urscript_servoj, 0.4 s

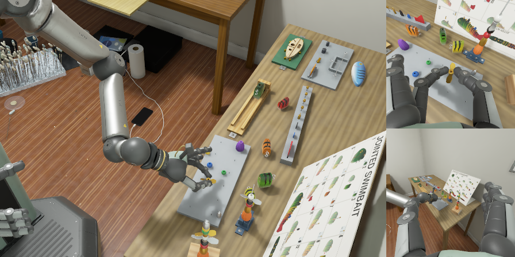R joints 5 27 15 140 -66 -4 146, 478 -100 414, 55 83 -7, 83 -54 16, 126, tips 0 -75 145, 23 74 147, 0 74 147, -23 74 147. L joints 24 33 -59 93 64 -68 120, 634 331 91, 68 50 -54, 59 -81 0, 8, tips 0 15 145, 23 -92 138, 0 -11 147, -23 -92 137. Torso joints 809. Base. Camera 971 -262 1075, -36 55 -75, 82 57 3
servoj([0.0833, 0.4688, 0.2654, 2.4384, -1.1433, -0.0682, 2.5490]) # right
rq_move(0) # right
set_thumb([0.000, -0.075, 0.145]) # right
set_index([0.023, 0.074, 0.147]) # right
set_middle([0.000, 0.074, 0.147]) # right
set_ring([-0.023, 0.074, 0.147]) # right
servoj([0.4252, 0.5751, -1.0216, 1.6194, 1.1172, -1.1867, 2.0977]) # left
rq_move(239) # left
set_thumb([0.000, 0.015, 0.145]) # left
set_index([0.023, -0.092, 0.138]) # left
set_middle([0.000, -0.011, 0.147]) # left
set_ring([-0.023, -0.092, 0.137]) # left
set_torso([0.809])
set_base([0.000, 0.000, 0.0000])

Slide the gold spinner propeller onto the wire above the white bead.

servoj([0.0815, 0.4683, 0.2659, 2.4385, -1.1432, -0.0678, 2.5476]) # right
servoj([0.3868, 0.5601, -0.6594, 1.7449, 0.6330, -1.1793, 2.0936]) # left
rq_move(255) # left
set_thumb([0.000, 0.011, 0.144]) # left
set_index([0.023, -0.091, 0.138]) # left
set_middle([0.000, -0.006, 0.145]) # left
set_ring([-0.023, -0.092, 0.138]) # left
set_base([0.000, 0.000, -0.0002])
